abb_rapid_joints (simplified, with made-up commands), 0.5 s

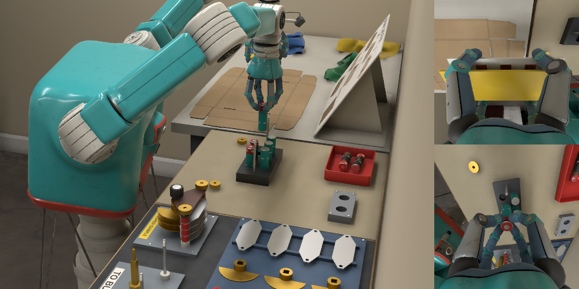R joints 137 23 -97 79 -46 80 -39, 404 58 959, 0 -1 -100, 40 -92 1, 15, tips 0 -13 123, 14 0 123, 0 15 123, -15 0 123. L joints 122 85 -86 109 -60 100 -7, 406 318 1002, 0 0 -100, 54 -84 0, 101, tips 0 60 124, 59 0 124, 0 -55 124, -54 0 124. Torso joints 271. Base. Camera 401 -1384 1536, -7 90 -43, 100 8 1
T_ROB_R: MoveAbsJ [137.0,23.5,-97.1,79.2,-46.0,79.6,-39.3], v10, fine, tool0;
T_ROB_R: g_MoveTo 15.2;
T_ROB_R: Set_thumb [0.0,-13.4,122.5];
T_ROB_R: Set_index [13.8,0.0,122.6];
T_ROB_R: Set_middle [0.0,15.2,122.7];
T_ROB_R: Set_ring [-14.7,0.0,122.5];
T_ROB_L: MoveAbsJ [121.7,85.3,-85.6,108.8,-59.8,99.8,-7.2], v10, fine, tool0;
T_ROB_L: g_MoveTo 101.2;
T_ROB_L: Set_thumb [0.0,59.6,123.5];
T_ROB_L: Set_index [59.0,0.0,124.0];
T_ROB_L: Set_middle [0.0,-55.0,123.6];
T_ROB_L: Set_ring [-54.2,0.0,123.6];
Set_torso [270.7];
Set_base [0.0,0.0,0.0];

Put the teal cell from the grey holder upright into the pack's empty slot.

T_ROB_R: MoveAbsJ [137.4,22.4,-96.5,79.2,-45.5,79.2,-37.8], v30, fine, tool0;
T_ROB_R: g_MoveTo 0.4;
T_ROB_R: Set_thumb [0.0,-1.4,115.6];
T_ROB_R: Set_index [-4.1,0.0,111.8];
T_ROB_R: Set_middle [0.0,-3.2,112.3];
T_ROB_R: Set_ring [2.8,0.0,112.5];
T_ROB_L: g_MoveTo 86.5;
T_ROB_L: Set_thumb [-1.0,50.1,124.5];
T_ROB_L: Set_index [48.2,-2.0,124.7];
T_ROB_L: Set_middle [-5.0,-39.1,123.5];
T_ROB_L: Set_ring [-39.2,-2.0,123.6];
Set_base [-0.1,0.0,0.0];
